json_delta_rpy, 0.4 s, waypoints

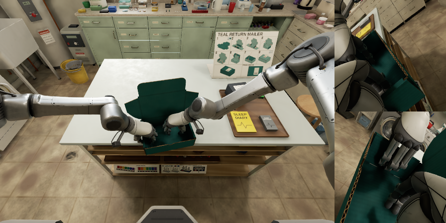R 515 -38 820, 6 -2 -100, 15 99 -1, 35, tips 14 26 134, 25 78 135, 6 76 135, -11 77 131. L 461 105 830, 7 8 -99, -20 98 7, 21, tips 16 -36 133, 24 -73 135, 6 -73 135, -12 -72 131. Base. Head 0 50. Camera 127 -1 1452, 64 0 -77, 0 -100 0

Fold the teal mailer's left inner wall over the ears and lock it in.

{"right": {"position": {"x": 0.2, "y": -1.9, "z": -11.8}, "rotation": {"roll": -1.6, "pitch": 0.0, "yaw": -0.1}, "grip": 0.39, "thumb": {"thumb_x": -0.1, "thumb_y": 0.1, "thumb_z": 0.0}, "index": {"index_x": 1.0, "index_y": 10.3, "index_z": 2.2}, "middle": {"middle_x": 0.0, "middle_y": -0.6, "middle_z": 0.1}, "ring": {"ring_x": 0.0, "ring_y": -0.4, "ring_z": -0.5}}, "left": {"position": {"x": 1.7, "y": 2.0, "z": -13.1}, "rotation": {"roll": 9.5, "pitch": 2.2, "yaw": 0.2}, "grip": 0.08, "thumb": {"thumb_x": 1.6, "thumb_y": -18.9, "thumb_z": -6.4}, "index": {"index_x": -0.8, "index_y": 14.1, "index_z": -3.1}, "middle": {"middle_x": 0.0, "middle_y": 7.0, "middle_z": -1.0}, "ring": {"ring_x": 0.0, "ring_y": 3.0, "ring_z": -1.0}}, "base": {"forward": 0.1, "left": 0.1, "turn_left": 0.0}}
